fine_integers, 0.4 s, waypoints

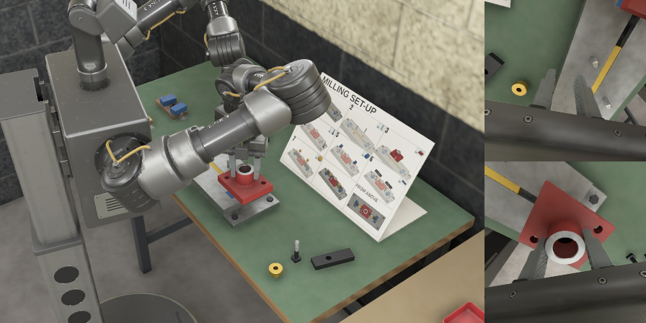R 372 -91 126, 0 -1 -100, 87 -50 0, 48. L 409 77 104, 1 1 -100, -94 -34 -1, 27. Base. Camera -38 -1228 1163, 26 73 -64, 94 -34 -1
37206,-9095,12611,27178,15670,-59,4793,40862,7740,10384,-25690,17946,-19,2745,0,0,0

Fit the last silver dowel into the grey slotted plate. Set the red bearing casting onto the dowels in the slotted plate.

33757,4498,13287,27198,15700,-53,3789,51700,17669,11142,-28023,14176,63,3378,-2,0,-2
